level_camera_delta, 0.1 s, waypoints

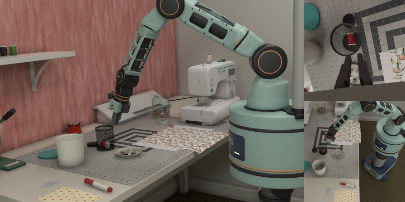R -189 423 1693, -33 93 14, 60 9 80, 14. Camera 525, -1 18 98, 100 5 0

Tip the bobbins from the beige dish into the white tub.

R530509489501497507500
